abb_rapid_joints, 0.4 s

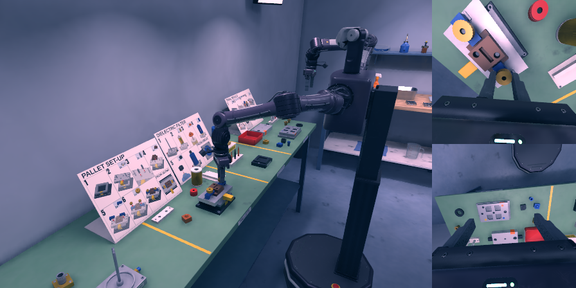R joints 15 131 3 121 -84 44 120, 332 -387 380, 0 0 -100, 0 100 0, 110. L joints 108 67 -130 73 -69 13 -38, 474 527 109, 0 0 -100, 72 -69 0, 29. Torso joints 835. Base. Camera -106 1502 766, 48 -78 -39, -85 -52 -2
T_ROB_R: MoveAbsJ [14.6,130.6,3.4,121.2,-84.0,43.8,119.6], vmax, fine, tool0;
T_ROB_R: g_MoveTo 110.0;
T_ROB_L: MoveAbsJ [108.3,67.2,-130.1,73.3,-69.3,13.1,-37.8], vmax, fine, tool0;
T_ROB_L: g_MoveTo 28.5;
Set_torso [835.2];
Set_base [0.0,0.0,0.0];

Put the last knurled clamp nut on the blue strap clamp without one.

T_ROB_R: MoveAbsJ [14.4,130.5,3.4,121.3,-83.8,43.6,119.7], vmax, fine, tool0;
T_ROB_L: MoveAbsJ [105.9,67.3,-127.4,72.5,-69.8,12.5,-92.0], vmax, fine, tool0;
T_ROB_L: g_MoveTo 14.7;
Set_torso [836.5];
Set_base [0.1,0.0,0.0];
